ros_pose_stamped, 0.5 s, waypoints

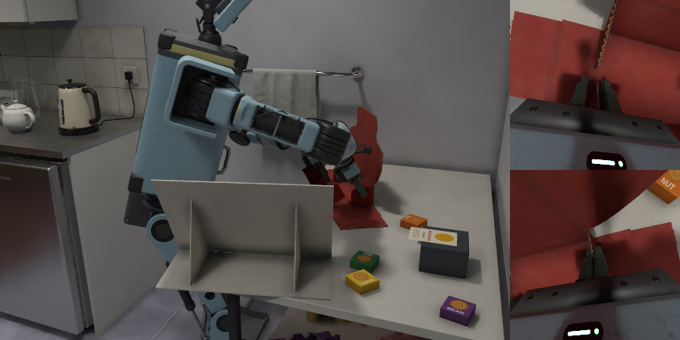R 535 -84 49, 50 -4 -87, -7 -100 1, 2. L 476 147 28, 47 -1 -88, -5 -100 -1, 25. Base. Camera -4 -1497 641, 12 94 -32, 99 -14 -3
right_pose: {position: {x: 0.5345, y: -0.0844, z: 0.0491}, orientation: {x: 0.966, y: -0.032, z: 0.257, w: 0.011}}
right_gripper: {position: 0.0020}
left_pose: {position: {x: 0.4764, y: 0.1471, z: 0.0278}, orientation: {x: 0.970, y: -0.024, z: 0.242, w: 0.001}}
left_gripper: {position: 0.0252}
base: {forward: 0.0000, left: 0.0000, turn_left: 0.000}

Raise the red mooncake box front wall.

right_pose: {position: {x: 0.5352, y: -0.0848, z: 0.0462}, orientation: {x: 0.967, y: -0.031, z: 0.252, w: 0.018}}
right_gripper: {position: 0.0000}
left_pose: {position: {x: 0.5155, y: 0.1474, z: 0.0178}, orientation: {x: 0.955, y: -0.023, z: 0.294, w: -0.001}}
base: {forward: 0.0002, left: 0.0000, turn_left: 0.000}
